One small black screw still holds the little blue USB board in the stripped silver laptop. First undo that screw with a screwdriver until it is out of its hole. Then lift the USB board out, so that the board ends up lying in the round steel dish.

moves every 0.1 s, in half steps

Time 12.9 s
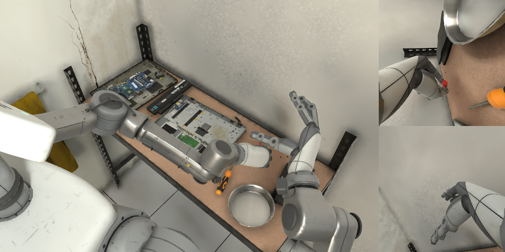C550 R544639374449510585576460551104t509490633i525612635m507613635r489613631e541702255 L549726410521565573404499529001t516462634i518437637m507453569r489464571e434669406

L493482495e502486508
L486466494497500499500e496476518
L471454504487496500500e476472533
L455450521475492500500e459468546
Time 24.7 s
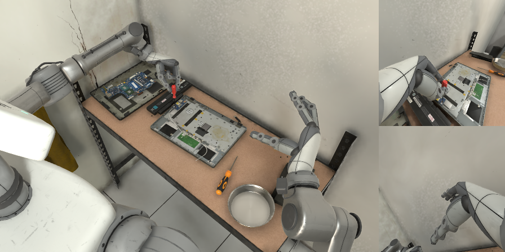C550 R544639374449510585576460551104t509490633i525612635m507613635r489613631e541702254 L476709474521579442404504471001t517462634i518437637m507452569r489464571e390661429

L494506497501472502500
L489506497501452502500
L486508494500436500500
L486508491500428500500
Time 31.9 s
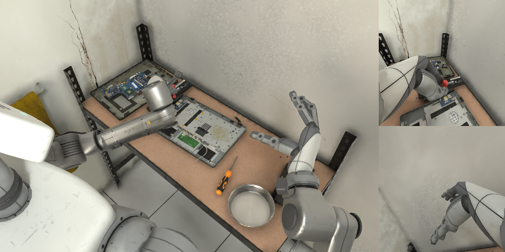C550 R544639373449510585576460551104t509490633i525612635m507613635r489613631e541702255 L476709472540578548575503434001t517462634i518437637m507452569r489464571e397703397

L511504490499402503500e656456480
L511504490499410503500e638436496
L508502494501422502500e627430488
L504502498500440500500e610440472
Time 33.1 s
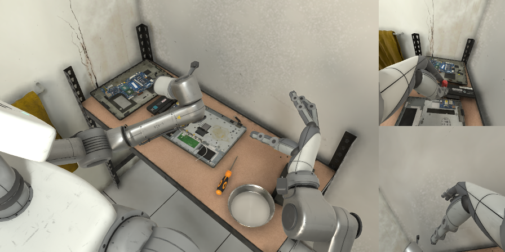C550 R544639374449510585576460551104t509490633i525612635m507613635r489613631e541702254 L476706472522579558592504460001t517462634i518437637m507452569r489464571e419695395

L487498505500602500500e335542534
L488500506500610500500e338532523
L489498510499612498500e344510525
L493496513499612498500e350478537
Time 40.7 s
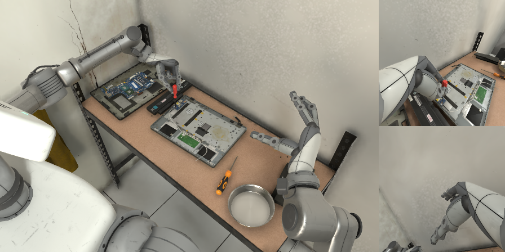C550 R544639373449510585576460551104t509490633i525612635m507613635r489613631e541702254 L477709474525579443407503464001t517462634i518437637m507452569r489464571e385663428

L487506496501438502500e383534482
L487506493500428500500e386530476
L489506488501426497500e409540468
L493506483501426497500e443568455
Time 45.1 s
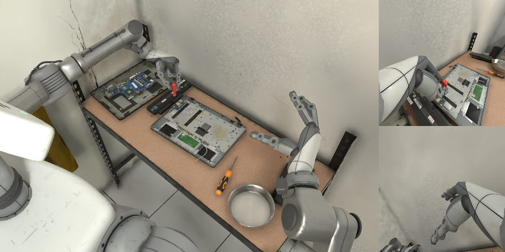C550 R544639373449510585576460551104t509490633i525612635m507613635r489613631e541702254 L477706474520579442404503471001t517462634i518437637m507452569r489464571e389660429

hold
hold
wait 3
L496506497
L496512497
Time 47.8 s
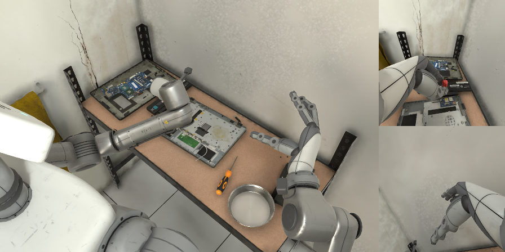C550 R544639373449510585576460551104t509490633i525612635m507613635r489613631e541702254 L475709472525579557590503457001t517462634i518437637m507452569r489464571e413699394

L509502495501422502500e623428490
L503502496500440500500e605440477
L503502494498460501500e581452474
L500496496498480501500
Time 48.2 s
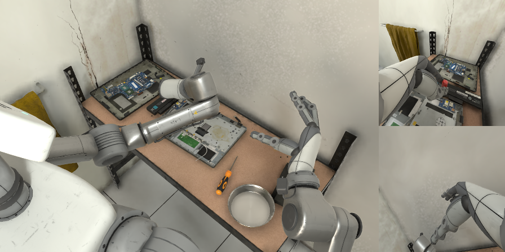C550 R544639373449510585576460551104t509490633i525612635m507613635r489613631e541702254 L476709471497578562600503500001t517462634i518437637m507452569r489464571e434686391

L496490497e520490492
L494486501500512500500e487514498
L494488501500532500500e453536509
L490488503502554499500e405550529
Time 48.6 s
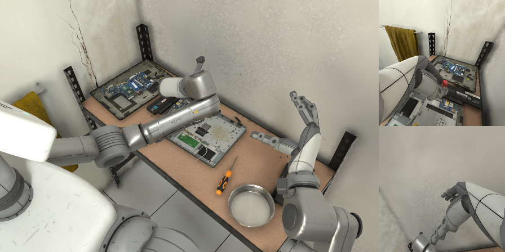C550 R544639373449510585576460551104t509490633i525612635m507613635r489613631e541702254 L476707472502579561600504492001t517462634i518437637m507452569r489464571e432689391

L488492504502572499500e371556538
L487498505500592500500e347552539
L488500506498604501500e335542534
L489500508498610501500e338528523
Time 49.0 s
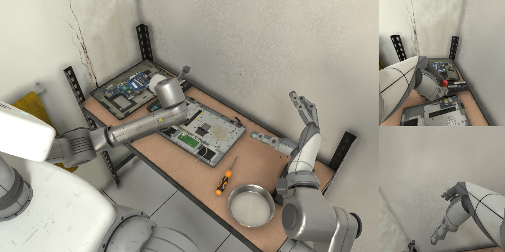C550 R544639374449510585576460551104t509490633i525612635m507613635r489613631e541702254 L475707472538579548576504435001t517462634i518437637m507452569r489464571e401700399

L489498510499610498500e344506525
L492496511501610497500e350476537
L495494512501610497500e363442553
Re497506506 L498494513498604496500e390416566
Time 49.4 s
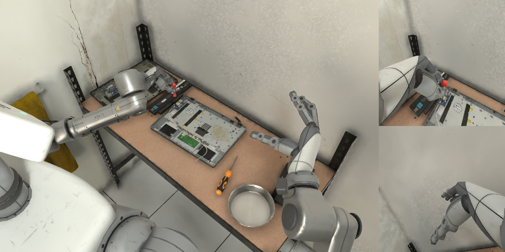C550 R544639373449510585576460551104t509490633i525612635m507613635r489613631e541702254 L476707473560580506506504400001t517462634i518437637m507452569r489464571e371696407

L499494512498598496500
L499494512498590496500e457386574
L498490514498584496500e501402563
L501490515499580498500e544420554
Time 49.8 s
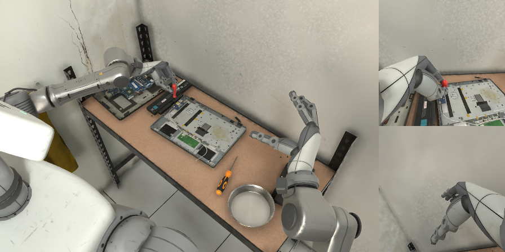C550 R544639374449510585576460551104t509490633i525612635m507613635r489613631e541702255 L476708473550579466442502418001t517462634i518437637m507452569r489464571e361675421

L506490512499580498500e585434546
L509488509499580498500
L510488502499566498500
L508490498499548498500
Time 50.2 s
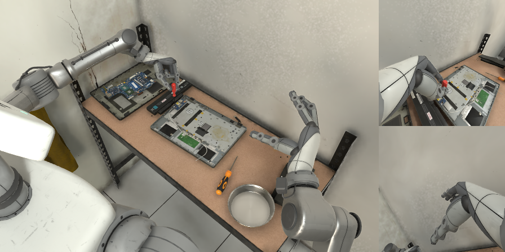C550 R544639374449510585576460551104t509490633i525612635m507613635r489613631e541702255 L476707474527579445408503460001t517462634i518437637m507452569r489464571e381663428

L503492496499526498500
hold
hold
hold
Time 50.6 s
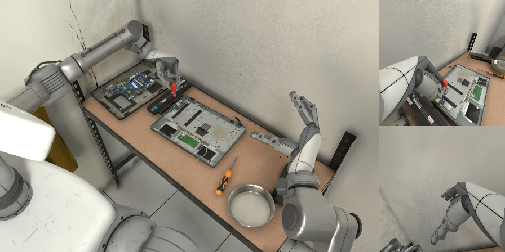C550 R544639373449510585576460551104t509490633i525612635m507613635r489613631e541702254 L477706474521578441404504471001t517462634i518437637m507452569r489464571e389660429

hold
hold
L497504499
L497510499
L499512498
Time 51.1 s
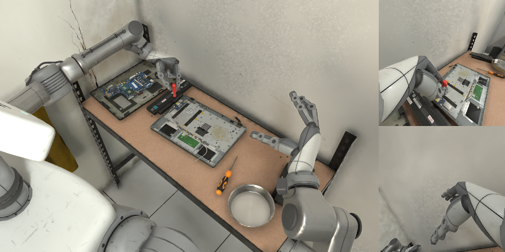C550 R544639373449510585576460551104t509490633i525612635m507613635r489613631e541702254 L477708474521578441404503471001t517462634i518437637m507452569r489464571e390660429

L499512498500498500500
L495508498503488501500
L493504499503472501500
L487506498500452500500
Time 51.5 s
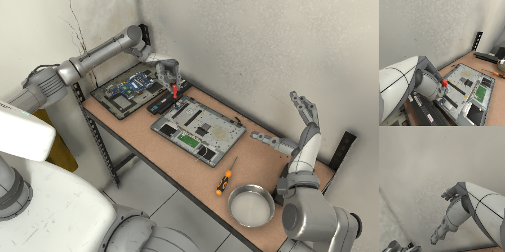C550 R544639373449510585576460551104t509490633i525612635m507613635r489613631e541702255 L477709474526579445408503462001t517462634i518437637m507452569r489464571e384664428

L487506496500436500500
L486506491500428500500
L491508487499426498500
L493508483499426498500
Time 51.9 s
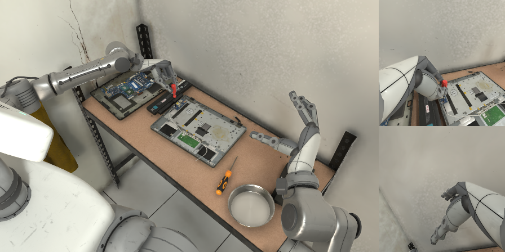C550 R544639373449510585576460551104t509490633i525612635m507613635r489613631e541702255 L476709475545580460432502427001t517462634i518437637m507452569r489464571e362671423

L496506484501424497500e489602436
L497506486501418497500e528620424
L497506486501410497500e560614421
L497506486502404499500
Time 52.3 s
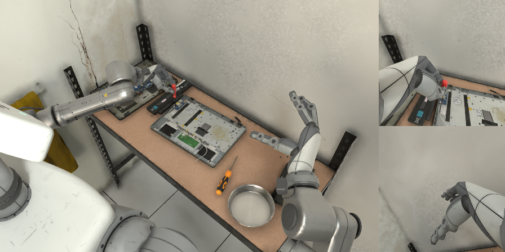C550 R544639373449510585576460551104t509490633i525612635m507613635r489613631e541702255 L475709473561579496490503401001t517462634i518437637m507452569r489464571e365692409

L499504485500402500500
L502504486500402500500e629548449
L504504487501402502500e640522461
L507504487501402502500e648498468
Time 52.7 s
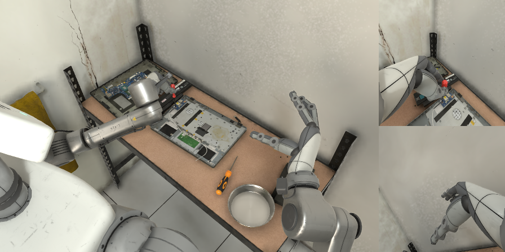C550 R544639373449510585576460551104t509490633i525612635m507613635r489613631e541702255 L475709473550579537557503418001t517462634i518437637m507452569r489464571e390703398

L509504486501400502500e655476473
L510504488499402503500e651452482
L510504493498412501500e632434499
L507502496500424500500e623430490
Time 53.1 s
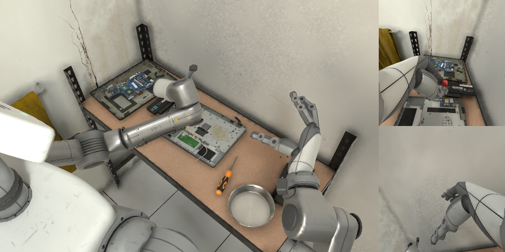C550 R544639373449510585576460551104t509490633i525612635m507613635r489613631e541702255 L476709472520579559594503465001t517462634i518437637m507452569r489464571e420695395

L503502496501442502500e607442476
L503502494499460503500e584452475
L500496496498478501500
L497490499500494500500e520488492
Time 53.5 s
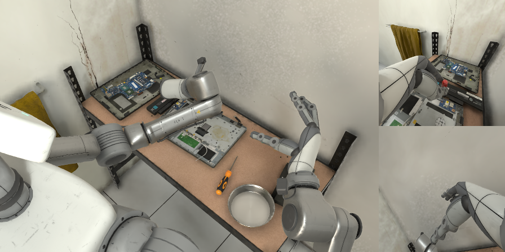C550 R544639373449510585576460551104t509490633i525612635m507613635r489613631e541702255 L476709471495579561600504503001t517462634i518437637m507452569r489464571e436685391

L494486501500512500500e487514498
L493488499500530500500e453536509
L490490503502554499500e405552529
L488492504500574500500e371556538
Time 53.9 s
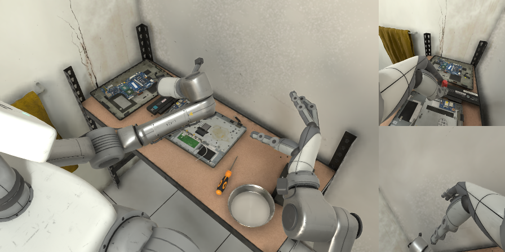C550 R544639373449510585576460551104t509490633i525612635m507613635r489613631e541702255 L476706472509578561598504481001t517462634i518437637m507452569r489464571e426692393

L487496505500592500500e347552539
L488500506499604498500e334542532
L489500508497610499500e339528520
L489498510500610500500e346506524
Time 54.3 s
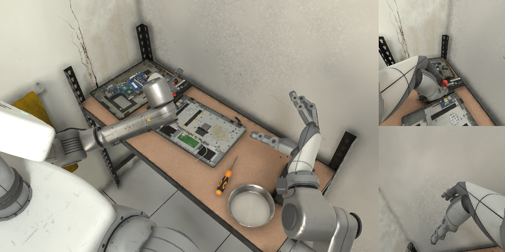C550 R544639373449510585576460551104t509490633i525612635m507613635r489613631e541702255 L475707472546579539561503421001t517462634i518437637m507452569r489464571e393701399

L493496513501612497500e351476539
L496496513499610498500e364444555
L498492513498604496500e390416566
L499492512498596496500e419394574
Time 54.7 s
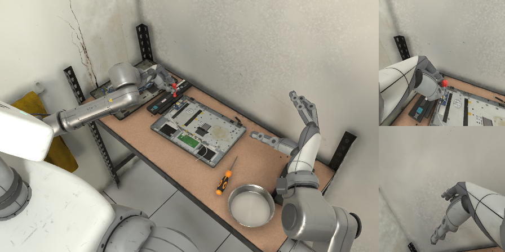C550 R544639374449510585576460551104t509490633i525612635m507613635r489613631e541702254 L476707473560580494487503401001t517462634i518437637m507452569r489464571e366691410

L499494512498590496500e455386573
L498492514499584498500e500404561
L501490515499580498500e543422552
L507490510499580498500
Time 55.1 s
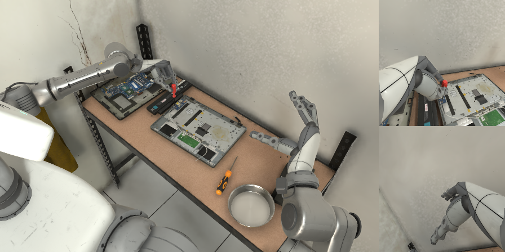C550 R544639374449510585576460551104t509490633i525612635m507613635r489613631e541702255 L476708474545580460431502428001t517462634i518437637m507452569r489464571e364672423

L511488508498580496500
L511488503500566496500
L508490498501548497500
L501492497500526500500
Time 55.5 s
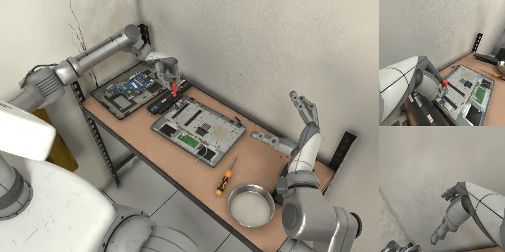C550 R544639374449510585576460551104t509490633i525612635m507613635r489613631e541702255 L477707474523579443406504467001t517462634i518437637m507452569r489464571e386662429

hold
hold
hold
hold
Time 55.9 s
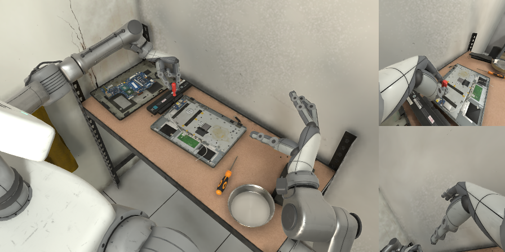C550 R544639373449510585576460551104t509490633i525612635m507613635r489613631e541702254 L477706474520579442404504471001t517462634i518437637m507452569r489464571e389660429

L499498498
L499498498
L499498498
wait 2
L499504498
L499512498
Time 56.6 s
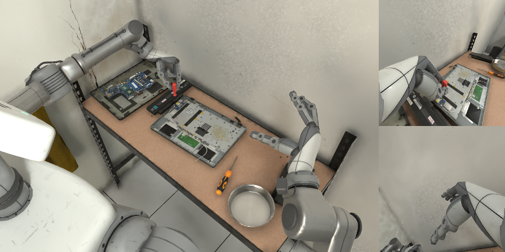C550 R544639374449510585576460551104t509490633i525612635m507613635r489613631e541702254 L477707474520579442404503471001t517462634i518437637m507452569r489464571e390660429

L499514498
L496510497500498500500
L495506498500486500500
L493506499500472500500
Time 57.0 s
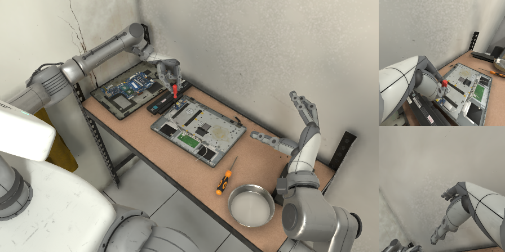C550 R544639373449510585576460551104t509490633i525612635m507613635r489613631e541702254 L477709474523579443406503467001t517462634i518437637m507452569r489464571e388662428

L487506498500452500500
L487506496501436502500
L486506491500428500500
L491508487499426498500
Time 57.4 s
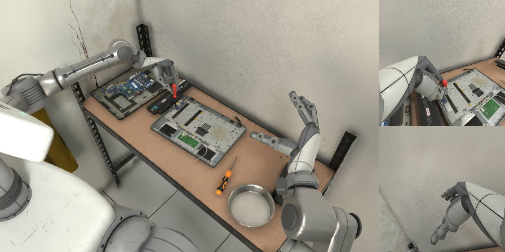C550 R544639373449510585576460551104t509490633i525612635m507613635r489613631e541702255 L476709475543580457427502432001t517462634i518437637m507452569r489464571e366669425

L493508483501426497500
L496506484501424497500
L496506484501420497500
L497506486501412497500
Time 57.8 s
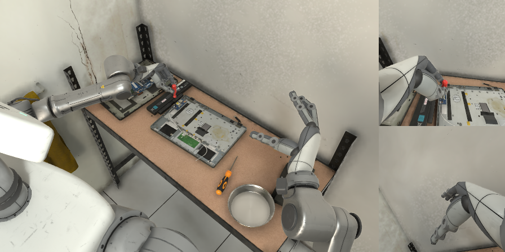C550 R544639373449510585576460551104t509490633i525612635m507613635r489613631e541702255 L476709473560579486474503404001t517462634i518437637m507452569r489464571e362686414

L497506486500404500500
L500506487500402500500
L502506486500402500500
L503506485501400502500e642522456
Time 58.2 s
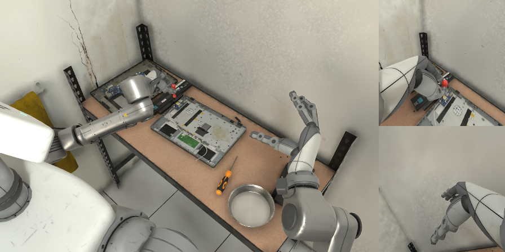C550 R544639373449510585576460551104t509490633i525612635m507613635r489613631e541702255 L475709473556579527541503409001t517462634i518437637m507452569r489464571e383703400

L506504486501400502500e648496468
L510504488501402502500e653474474
L511506490499404503500e651452482
L509504491499412503500e632432499
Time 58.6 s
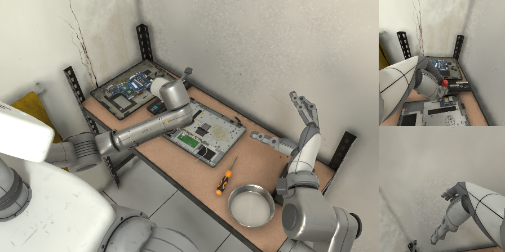C550 R544639373449510585576460551104t509490633i525612635m507613635r489613631e541702255 L476709472524578557590503457001t517462634i518437637m507452569r489464571e414698394

L506502495500422500500e622430491
L504502498500440500500e608440478
L504502495498460501500e584452475
L500496496498480501500
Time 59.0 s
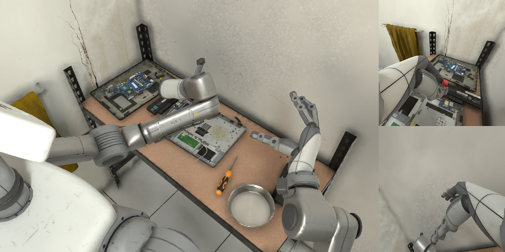C550 R544639373449510585576460551104t509490633i525612635m507613635r489613631e541702255 L476709471497578562600503500001t517462634i518437637m507452569r489464571e435687391

L496490497e520488490
L496486500500512500500e487512498
L493488499500532500500e451536510
L488490504502554499500e405552529
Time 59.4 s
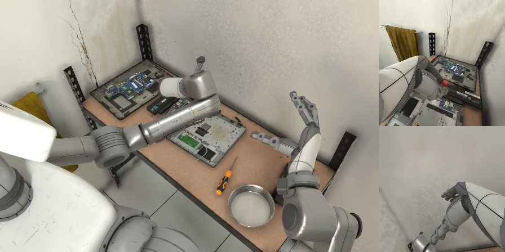C550 R544639373449510585576460551104t509490633i525612635m507613635r489613631e541702255 L476707471502579562600504492001t517462634i518437637m507452569r489464571e432689391

L487492505500572500500e371556538
L487498505500592500500e349552538
L488500506500604500500e335542534
L489500508499610498500e340528522
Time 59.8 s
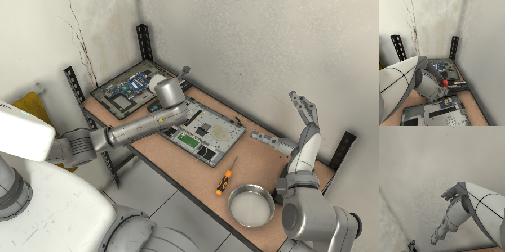C550 R544639374449510585576460551104t509490633i525612635m507613635r489613631e541702255 L475707472538579549576504435001t517462634i518437637m507452569r489464571e401700399

L492498511499610498500e347506526
L493496513499610498500e354476540
L496496513499610498500e364444555
L498492513501604497500e389416564
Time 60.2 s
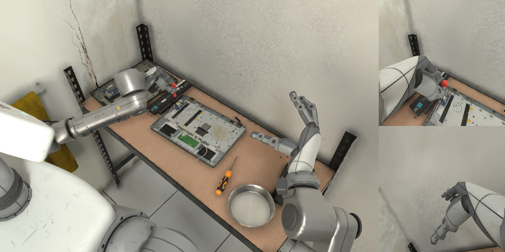C550 R544639373449510585576460551104t509490633i525612635m507613635r489613631e541702255 L476707473560580506506503400001t517462634i518437637m507452569r489464571e371696407

L499492512500598496500
L499494512498590496500e457388574
L499492516498584496500e501404563
L503490514499580498500e544420554
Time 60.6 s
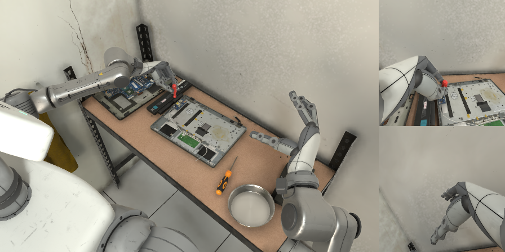C550 R544639374449510585576460551104t509490633i525612635m507613635r489613631e541702254 L476708473551580467442502418001t517462634i518437637m507452569r489464571e362675420

L506488511499580498500e585434546
L510488506499580498500
L511488503499566498500
L509490500499546498500
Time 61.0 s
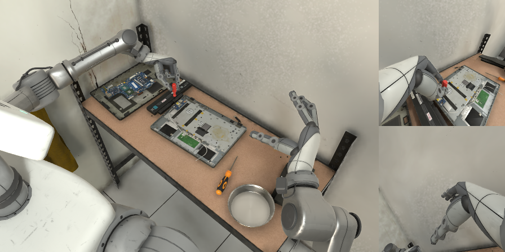C550 R544639374449510585576460551104t509490633i525612635m507613635r489613631e541702254 L477707474527579445408503460001t517462634i518437637m507452569r489464571e382664428

L503492496499526498500
hold
hold
hold
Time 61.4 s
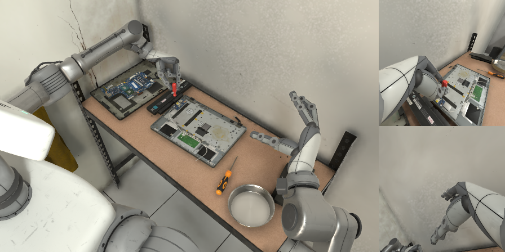C550 R544639373449510585576460551104t509490633i525612635m507613635r489613631e541702254 L477706474521579442404504471001t517462634i518437637m507452569r489464571e389660429

L499504498
L499510498
L497512499
L497512499500498500500
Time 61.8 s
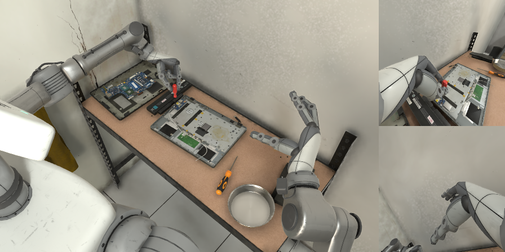C550 R544639374449510585576460551104t509490633i525612635m507613635r489613631e541702254 L477708474521578442404503471001t517462634i518437637m507452569r489464571e390661428

L495508498500488500500
L493504499501472502500
L487506498501452502500
L487506496500436500500
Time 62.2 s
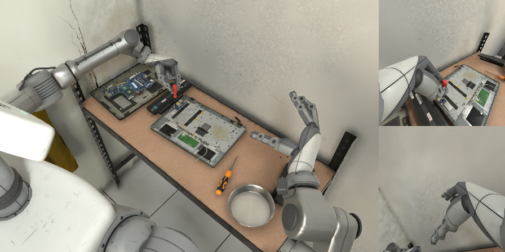C550 R544639373449510585576460551104t509490633i525612635m507613635r489613631e541702254 L477709474530579447412502453001t517462634i518437637m507452569r489464571e378666427

L486506491502428499500
L491508487501426497500
L493506483499426498500
L496506484499424498500
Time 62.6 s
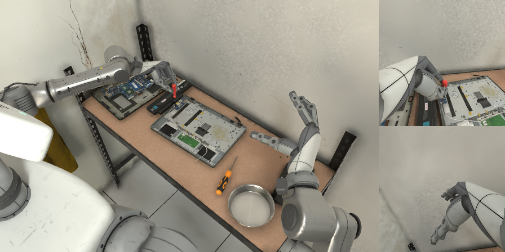C550 R544639373449510585576460551104t509490633i525612635m507613635r489613631e541702254 L476709474553579470447502415001t517462634i518437637m507452569r489464571e360675420

L497506486501418497500
L497506486501410497500
L497506486502404499500
L500504487502402499500
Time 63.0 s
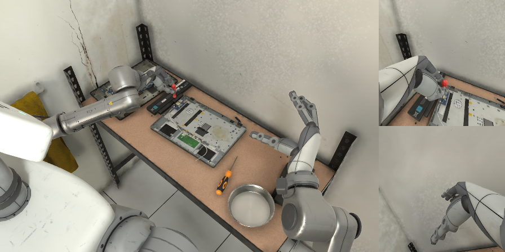C550 R544639373449510585576460551104t509490633i525612635m507613635r489613631e541702254 L475709473561579507507503400001t517462634i518437637m507452569r489464571e371697405

L503504485500402500500e631548448
L504504487500402500500e640520461
L507504487501400502500e651498469
L510504488499400503500e656474475
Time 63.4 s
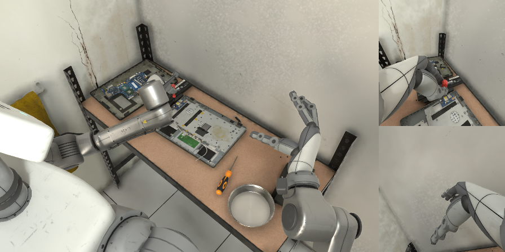C550 R544639373449510585576460551104t509490633i525612635m507613635r489613631e541702255 L475709472542578545571503429001t517462634i518437637m507452569r489464571e398703396

L511504490499404503500e651452482
L509504491499412503500e631432497
L506502495501422502500e622428491
L504502498500440500500e605440477
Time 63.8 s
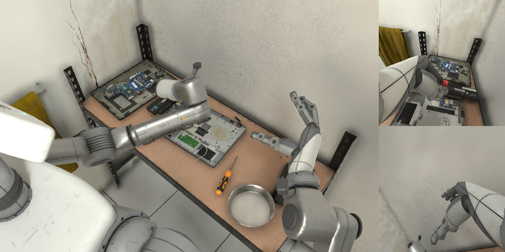C550 R544639373449510585576460551104t509490633i525612635m507613635r489613631e541702255 L476709472507578562599503485001t517462634i518437637m507452569r489464571e426691394

L504502495498460501500e581452474
L500496496498480501500
L496490497500494500500e520488490
L494486501500512500500e487514498
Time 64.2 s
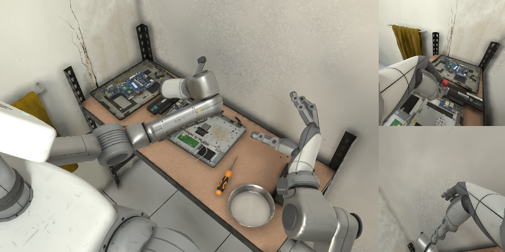C550 R544639374449510585576460551104t509490633i525612635m507613635r489613631e541702255 L476708471495579561600504503001t517462634i518437637m507452569r489464571e437685390

L494488501500530500500e451534510
L490490503502554499500e405552529
L488492504502574499500e371558538
L485496506500592500500e346554537
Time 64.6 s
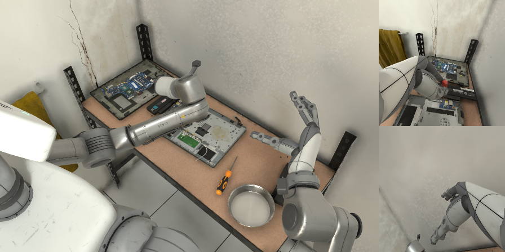C550 R544639373449510585576460551104t509490633i525612635m507613635r489613631e541702255 L476706472518578560594504467001t517462634i518437637m507452569r489464571e419695395

L486498507498604501500e337542533
L489500508497610499500e338530523
L491498509499610498500e346508524
L493496513501610497500e351476539
